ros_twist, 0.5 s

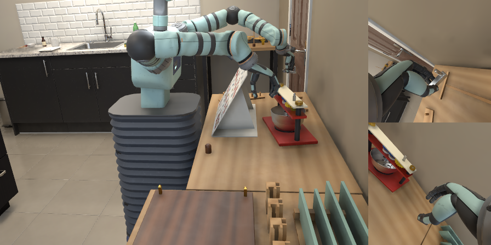R 450 -369 253, 0 0 -100, 98 20 0, 39, tips 12 13 104, 20 65 105, 5 66 105. L 604 273 176, -1 1 -100, -54 -84 0, 9, tips 13 -29 104, 19 -50 105, 5 -50 105. Base. Camera 391 -1502 605, -17 91 -36, 98 16 -7

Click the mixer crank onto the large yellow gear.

right_twist: {linear: {x: 0.000, y: -0.001, z: 0.000}, angular: {x: 0.00, y: 0.00, z: 0.00}}
right_gripper: {position: 0.039}
right_thumb: {thumb_x: 0.000, thumb_y: 0.000, thumb_z: 0.000}
right_index: {index_x: 0.000, index_y: 0.000, index_z: 0.000}
right_middle: {middle_x: 0.000, middle_y: 0.000, middle_z: 0.000}
left_twist: {linear: {x: 0.028, y: -0.165, z: 0.125}, angular: {x: 0.00, y: -0.01, z: -0.62}}
left_gripper: {position: 0.000}
left_thumb: {thumb_x: 0.000, thumb_y: 0.000, thumb_z: 0.000}
left_index: {index_x: 0.000, index_y: 0.000, index_z: 0.000}
left_middle: {middle_x: 0.000, middle_y: 0.000, middle_z: 0.000}
cmd_vel: {linear: {x: 0.000, y: 0.000}, angular: {z: 0.000}}
